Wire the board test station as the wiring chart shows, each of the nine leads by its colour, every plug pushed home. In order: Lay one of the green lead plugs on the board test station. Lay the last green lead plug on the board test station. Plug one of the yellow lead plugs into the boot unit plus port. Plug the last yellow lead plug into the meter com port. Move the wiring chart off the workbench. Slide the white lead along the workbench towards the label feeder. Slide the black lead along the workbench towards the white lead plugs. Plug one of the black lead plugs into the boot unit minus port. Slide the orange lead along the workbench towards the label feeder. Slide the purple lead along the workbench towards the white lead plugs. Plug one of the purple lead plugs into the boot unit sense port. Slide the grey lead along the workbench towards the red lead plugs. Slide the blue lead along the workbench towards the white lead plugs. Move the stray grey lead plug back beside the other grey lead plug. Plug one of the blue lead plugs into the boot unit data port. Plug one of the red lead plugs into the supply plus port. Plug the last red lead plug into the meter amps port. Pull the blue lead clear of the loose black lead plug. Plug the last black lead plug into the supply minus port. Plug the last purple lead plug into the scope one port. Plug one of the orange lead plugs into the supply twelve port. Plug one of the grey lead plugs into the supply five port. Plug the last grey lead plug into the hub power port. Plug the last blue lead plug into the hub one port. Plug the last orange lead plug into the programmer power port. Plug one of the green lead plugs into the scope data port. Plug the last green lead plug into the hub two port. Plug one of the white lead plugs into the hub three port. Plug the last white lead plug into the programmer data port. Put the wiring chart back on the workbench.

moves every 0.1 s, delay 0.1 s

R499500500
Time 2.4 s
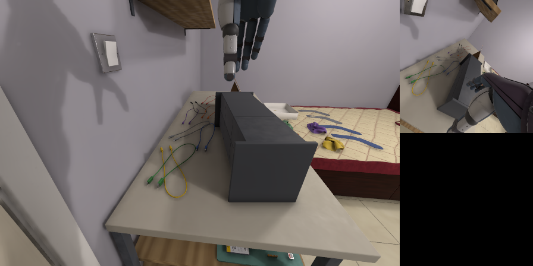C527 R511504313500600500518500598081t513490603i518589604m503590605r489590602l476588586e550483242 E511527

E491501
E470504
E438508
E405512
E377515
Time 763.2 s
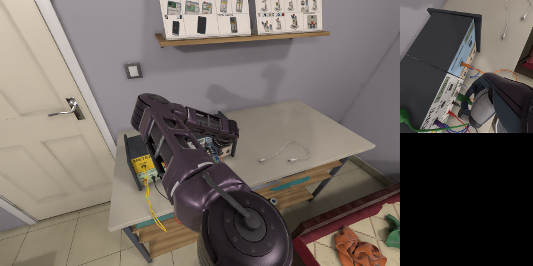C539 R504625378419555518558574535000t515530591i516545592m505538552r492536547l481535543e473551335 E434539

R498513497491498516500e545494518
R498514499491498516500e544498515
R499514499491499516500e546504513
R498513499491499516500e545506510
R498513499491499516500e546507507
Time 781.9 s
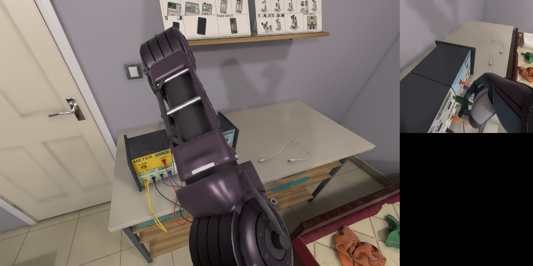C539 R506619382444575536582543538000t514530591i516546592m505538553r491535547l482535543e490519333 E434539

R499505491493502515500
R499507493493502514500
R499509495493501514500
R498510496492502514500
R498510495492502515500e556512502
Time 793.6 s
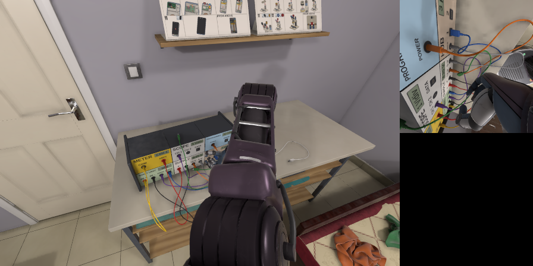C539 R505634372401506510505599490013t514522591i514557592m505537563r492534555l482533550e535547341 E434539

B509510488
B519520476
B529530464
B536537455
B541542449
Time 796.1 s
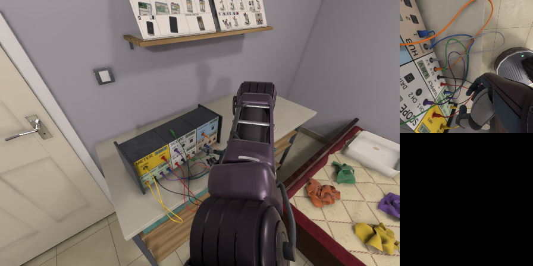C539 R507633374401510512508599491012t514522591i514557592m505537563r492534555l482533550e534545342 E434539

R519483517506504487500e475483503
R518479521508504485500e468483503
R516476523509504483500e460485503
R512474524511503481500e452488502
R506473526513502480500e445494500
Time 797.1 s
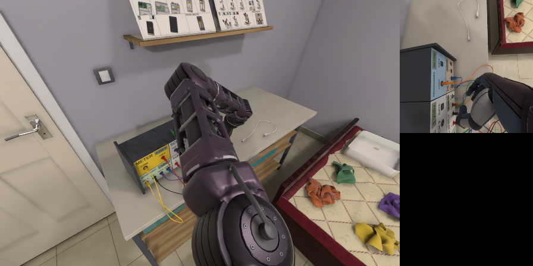C539 R514613397420553528560576526012t514522591i514557592m505537563r492534555l482533550e489539340 E434539

R445500508518480482500
R449513500516480484500
R461524493514482485500e464575466
R479531489512487486500e476592464
R494536486510490487500t500500499e492584467
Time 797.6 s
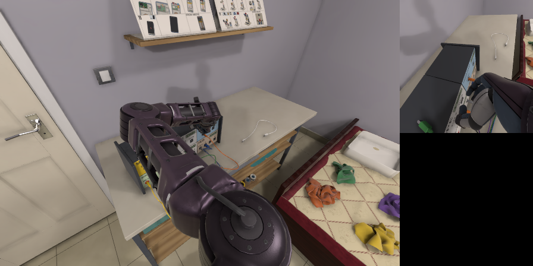C539 R492615401431569523564543563012t514522591i514557592m505537563r492534555l482533550e462561327 E434539

R511532487510494488500e505563474
R522529487510496489500e513558476
R526524488510497489500e517552478
R526520488509498490500e519545479
R524516488508498491500e520538481
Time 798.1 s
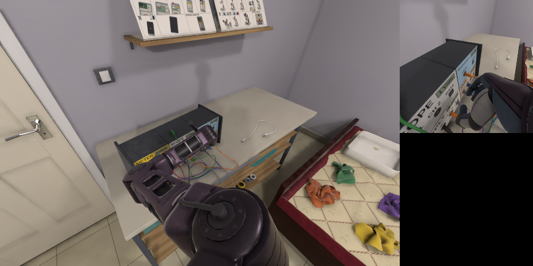C539 R496631395444578527562518576012t514522590i514557592m505537563r492534555l482533550e464595313 E434539

R521512489506498493500e519531483
R518510490505498494500e518526485
R514507492504498495500e515520488
R510505494503499496500e511513491
R506502496502499498500
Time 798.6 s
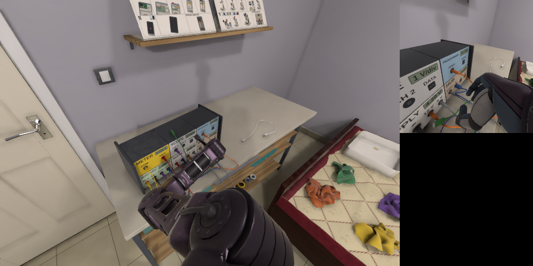C539 R506638391453582534561502579012t514522590i514557592m505537563r492534555l482533550e472610305 E434539

hold
hold
hold
R494504503499492499500
R488509508498482497500
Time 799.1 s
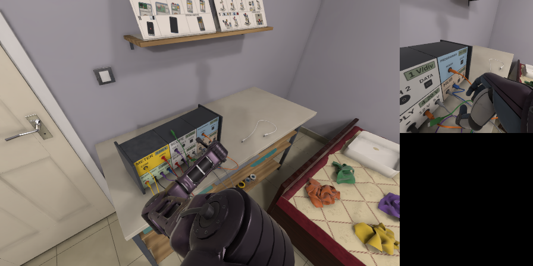C539 R508639390454582534560500580012t514522590i514557592m505537563r492534555l482533550e474612303 E434539

R485512510498475496500
R485512510498472496500
R485511510499471496500
R485511510499471496500
R486513509500471495500
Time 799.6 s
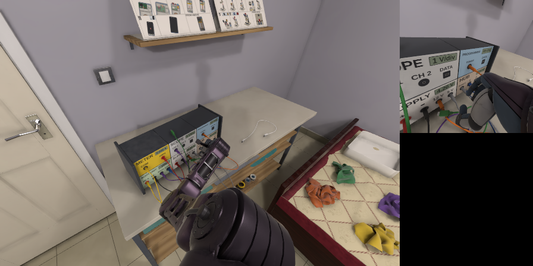C539 R501644394450586513525500597012t514522590i514557592m505537563r492534555l482533550e486616308 E434539

R487516508500472495500
R491520505500477497500
R495521502500484498500
R498514500501492499500
hold
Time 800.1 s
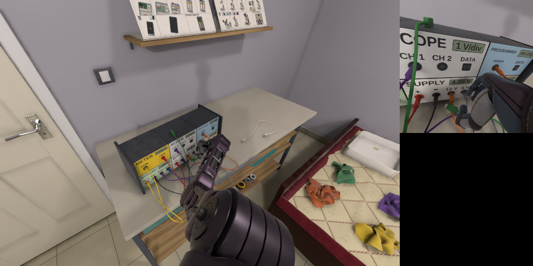C539 R496654397455589491483501598012t514522590i514557592m505537563r492534555l482533550e499615315 E434539

hold
hold
R498502497505503498500t500502500i500498499
R497505496509507496500t500504499i501495498m500500498r500500498l501500499e484510483
R496508494512509495500t500501500i500498499m500500499r500499500l501500500e479512477
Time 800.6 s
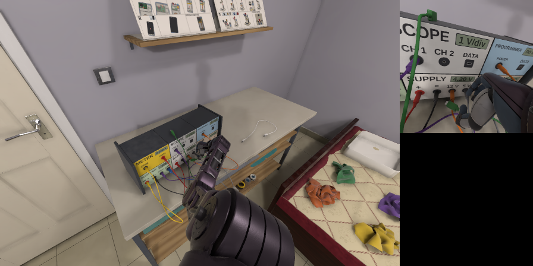C539 R496655397456590494483498599012t514522590i514556592m505537563r492534555l482533550e499615314 E434539

R496508494511509495500i500501500m499500500
R498512495507505496500t500499501m500500501r500500501l500500501
R499514497503502498500m500500501
R500513499
R500510499
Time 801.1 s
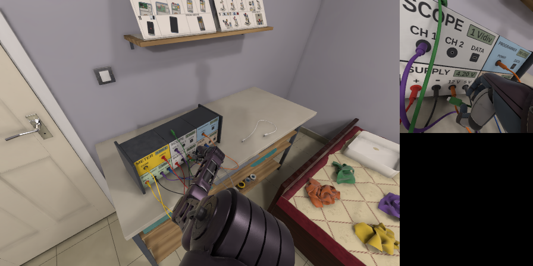C539 R495661396462592511493485599010t514523591i515555591m505537562r492534556l482533550e493620306 E434539

hold
hold
hold
hold
hold
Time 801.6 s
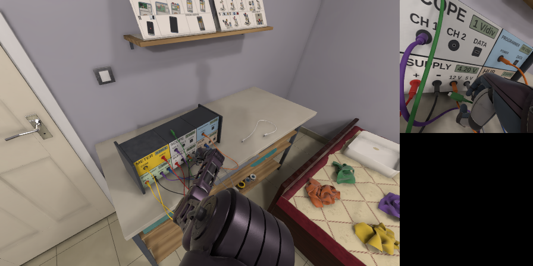C539 R495663396462592511493485599010t514523591i515556591m505537562r492534556l482533550e493620305 E434539

hold
R500500500
hold
hold
R500499499
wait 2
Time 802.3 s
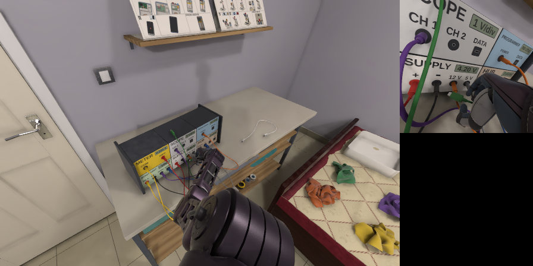C539 R495663396462592511493485599010t514523591i515556591m505537562r492534556l482533550e493620306 E434539

Rt500501500i500499501
R499499499t500505500i500496501
Ri500495500
Ri501495500
Ri501494500
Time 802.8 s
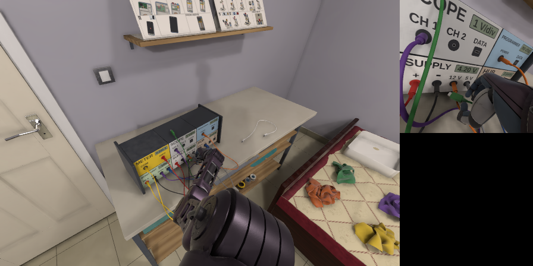C539 R495663396462592511493485599004t514527591i515552592m505537562r492534556l482533550e493620306 E434539

R499500499i501495500
Rt500496500i500495500
Ri500495499
Ri500495499
Ri501495499
